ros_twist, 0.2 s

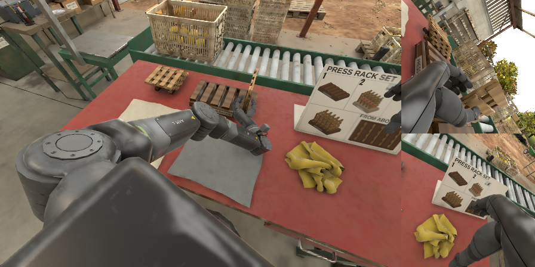R 473 -136 1183, 0 0 -100, 100 0 0, 96, tips 15 -12 123, 21 106 124, 4 106 125, -13 107 122, -28 104 102. L 609 200 923, 95 27 18, 28 -96 -5, 37, tips 15 -21 124, 21 -73 126, 4 -73 125, -12 -73 122, -27 -75 109. Base. Head 37 54. Camera 57 43 1418, 45 35 -82, 61 -80 -1

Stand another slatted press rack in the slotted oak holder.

right_twist: {linear: {x: 0.000, y: 0.000, z: 0.000}, angular: {x: 0.00, y: 0.00, z: 0.00}}
right_gripper: {position: 0.096}
right_thumb: {thumb_x: 0.000, thumb_y: 0.000, thumb_z: 0.000}
right_index: {index_x: 0.000, index_y: 0.000, index_z: 0.000}
right_middle: {middle_x: 0.000, middle_y: 0.000, middle_z: 0.000}
right_ring: {ring_x: 0.000, ring_y: 0.000, ring_z: 0.000}
right_little: {little_x: 0.000, little_y: 0.000, little_z: 0.000}
left_twist: {linear: {x: -0.072, y: -0.025, z: 0.004}, angular: {x: -0.01, y: 0.02, z: 0.00}}
left_gripper: {position: 0.037}
left_thumb: {thumb_x: 0.000, thumb_y: 0.000, thumb_z: 0.000}
left_index: {index_x: 0.000, index_y: 0.000, index_z: 0.000}
left_middle: {middle_x: 0.000, middle_y: 0.000, middle_z: 0.000}
left_ring: {ring_x: 0.000, ring_y: 0.000, ring_z: 0.000}
left_little: {little_x: 0.000, little_y: 0.000, little_z: 0.000}
cmd_vel: {linear: {x: 0.000, y: 0.000}, angular: {z: 0.00}}
head: {pan: 0.00, tilt: 0.00}
